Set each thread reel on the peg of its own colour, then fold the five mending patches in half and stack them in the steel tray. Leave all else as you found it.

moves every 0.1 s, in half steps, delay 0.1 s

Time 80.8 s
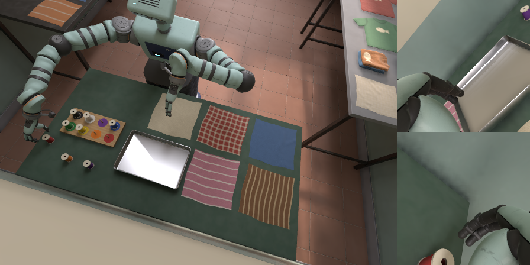C565 R329724344500600500446500416049t513509605i518570605m503570605e352671437 L484684369500600500526500597081t513510603i518411604m503411605e563659389

R505524503t500502500i500498500
R503526504t500503500i500498500
R503524504t500500499m500499500
R503520504
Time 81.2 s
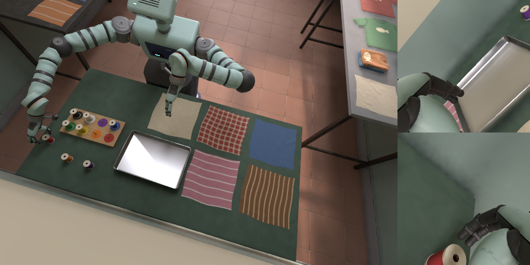C565 R329730343500600500446500416045t513511605i518568605m503569605e352674437 L484684369500600500526500597081t513510603i518411604m503411605e563659389

R502512502t500499500
R502504502
Ri500501500
hold
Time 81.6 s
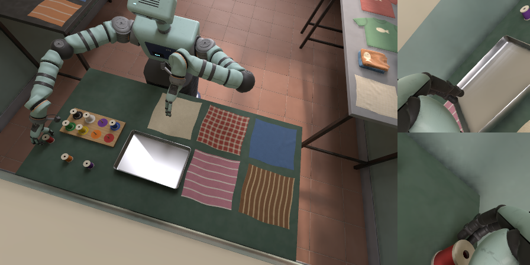C565 R329733343500600500446500416044t513511604i518567605m503568605e352676436 L484684369500600500526500597081t513510603i518411604m503411605e563659389

hold
Rt500505500i500495500m500495500
hold
Rt500505500i500495500m500495500
Rt500504500i500495500m500495500
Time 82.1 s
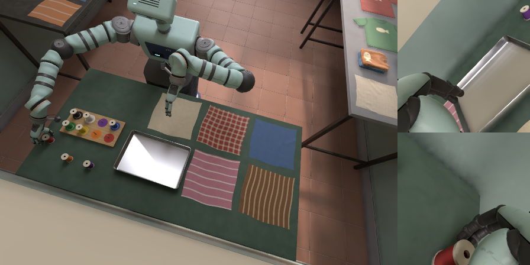C565 R329734343500600500446500416037t513514605i518564605m503564605e352676436 L484684369500600500526500597081t513510603i518411604m503411605e563659389

Rt500504500i500495500m500495500
Rt500504500i500495500m500495500
Rt500504500i500495500m500495500
Rt500505500i500495500m500495500
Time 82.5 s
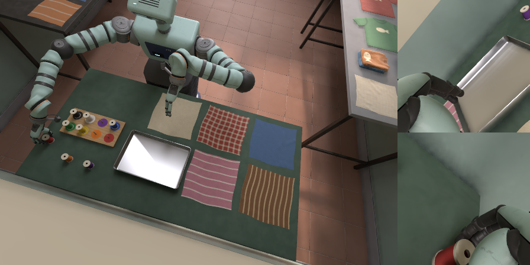C565 R329734343500600500446500416027t513518605i518558605m503558605e352676436 L484684369500600500526500597081t513510603i518411604m503411605e563659389

Rt500501500i500499500m501500500
Rt500507498i500497499m500499499
Rt501514496i500493497m500496498
Rt501517495i499490497m500494498
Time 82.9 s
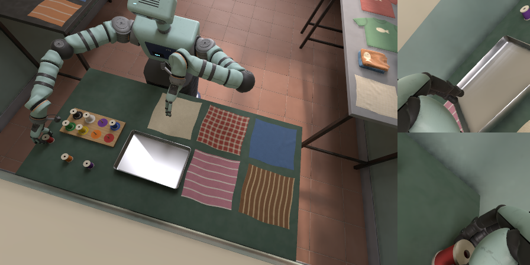C565 R329733343500600500446500416025t513519605i518556605m503558605e352676436 L484684369500600500526500597081t513510603i518411604m503411605e563659389

hold
Ri499490497m501493498
Rt501515496
hold
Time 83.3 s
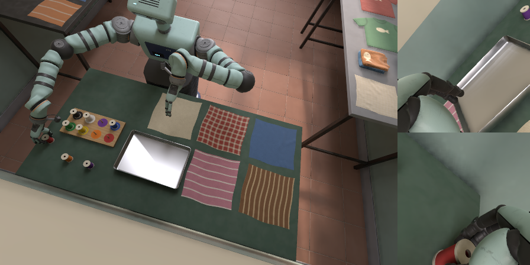C565 R329734343500600500446500416023t513521604i517556605m503557605e352676436 L484684369500600500526500597081t513510603i518411604m503411605e563659389

hold
R503480504
R503464504
R505454503
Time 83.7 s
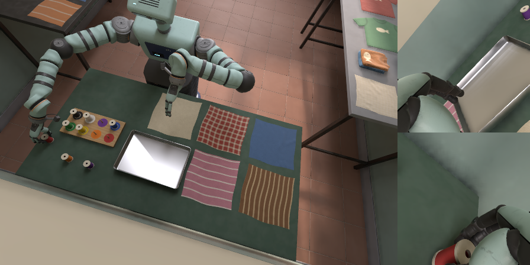C565 R329731343500600500446500416023t513521604i518556605m504557605e352675436 L484684369500600500526500597081t513510603i518411604m503411605e563659389

R507452503
R509452503
R513452504500498500500
R529452506500496500500
